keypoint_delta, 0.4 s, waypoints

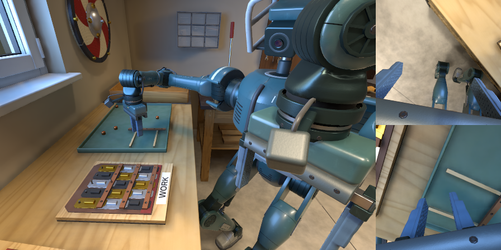R -194 365 645, 1 100 0, -63 1 78, 36. L 125 205 167, 0 100 0, -58 0 82, 110. Base. Camera 455, 1 46 89, 100 -2 0

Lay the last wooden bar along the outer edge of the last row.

R517506605479499488522499510 L500500500 B500500500
